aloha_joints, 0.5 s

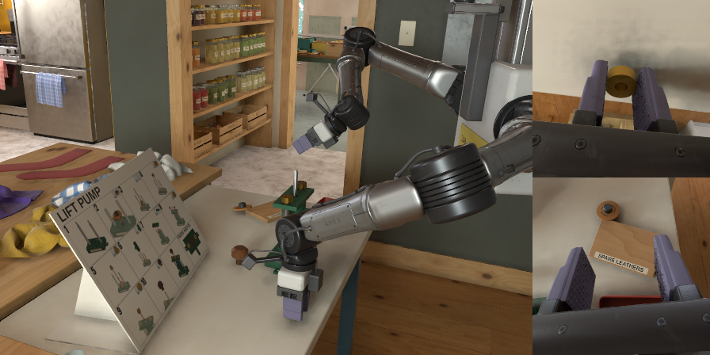R joints 112 40 -126 134 39 -86 -59, 494 -214 213, 75 -25 -62, -32 -95 0, 57. L joints 92 51 -124 98 86 -58 -152, 505 330 19, 0 0 -100, -33 -94 0, 27. Torso joints 304. Base. Camera 534 1226 617, 4 -94 -33, -100 -5 3
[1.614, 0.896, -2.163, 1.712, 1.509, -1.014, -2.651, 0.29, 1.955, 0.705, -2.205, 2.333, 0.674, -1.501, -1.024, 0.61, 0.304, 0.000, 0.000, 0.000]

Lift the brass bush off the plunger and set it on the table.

[1.631, 0.888, -2.193, 1.712, 1.519, -0.994, -2.648, 0.43, 1.960, 0.706, -2.203, 2.334, 0.680, -1.500, -1.028, 0.61, 0.301, 0.000, 0.000, 0.000]
